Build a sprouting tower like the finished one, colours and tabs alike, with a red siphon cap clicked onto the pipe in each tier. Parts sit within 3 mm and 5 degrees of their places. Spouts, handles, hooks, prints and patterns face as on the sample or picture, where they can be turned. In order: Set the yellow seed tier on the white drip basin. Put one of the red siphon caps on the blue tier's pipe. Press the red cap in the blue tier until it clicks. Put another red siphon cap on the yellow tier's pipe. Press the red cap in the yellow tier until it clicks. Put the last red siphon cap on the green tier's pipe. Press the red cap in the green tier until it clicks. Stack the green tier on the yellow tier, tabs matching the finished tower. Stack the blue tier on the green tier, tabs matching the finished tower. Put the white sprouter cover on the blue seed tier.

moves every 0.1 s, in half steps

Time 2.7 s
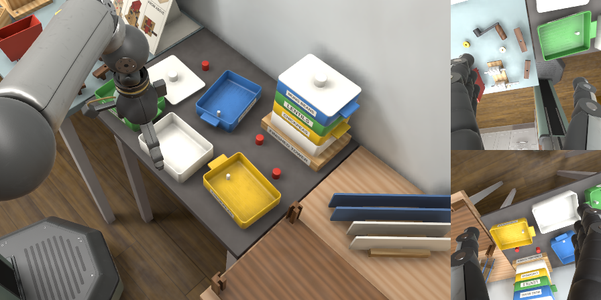C557 R464680377500600500455500590126t500425645i523574647m500574647r477574647e448588307 L418680483500600500545500411126t500576645i523426647m500426647r477426647e348590501

R498498499 L498498499
B502497500
B506490500
R500500497 B512479500
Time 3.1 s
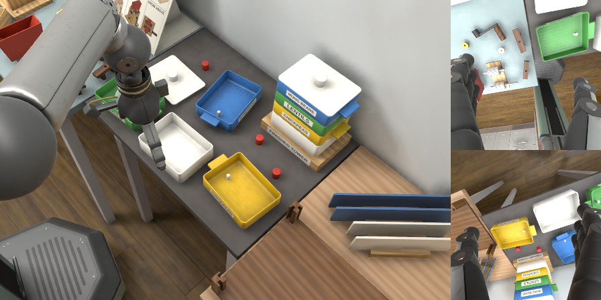C557 R466680376501600500455500590126t500425645i523574647m500574647r477574647e450588306 L420680482500600500545500411126t500576645i523426647m500426647r477426647e350590500

B518469501
B523460501
B526453500
B529448500
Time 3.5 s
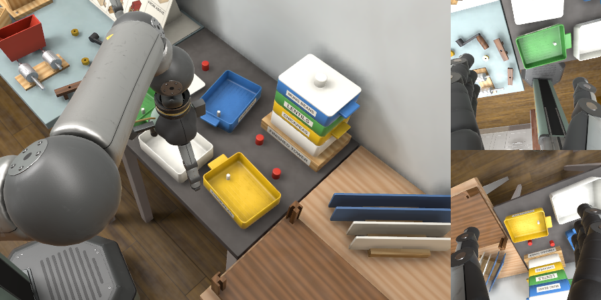C557 R485680364500600500455500589126t500425645i523574647m500574647r477574647e466588295 L439680470499600500545500411126t500576645i523426647m500426647r477426647e367590489

B531446501
B532445501
B531446501
B529450501
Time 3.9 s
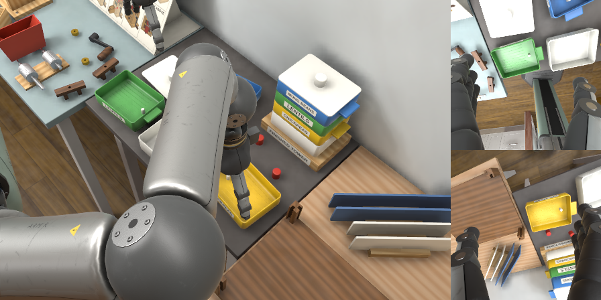C557 R508680349500600500455500589126t500425645i523574647m500574647r477574647e489588281 L462680455499600500545500411126t500576645i523426647m500426647r477426647e389590474

B527453501
B523460500
B518469500
B512479500
